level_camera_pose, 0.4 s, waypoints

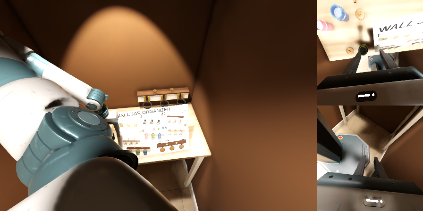R 220 949 -121, -24 81 54, 85 -10 52, 30. L -254 637 399, 0 100 1, 99 0 12, 73. Base. Head 48 46. Camera 1651, 0 72 69, 100 0 0
R555737220476581554585490552030 L437659350500600501599500512073 B500500500 E500500

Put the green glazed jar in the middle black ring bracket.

L426677344500600500599500512073
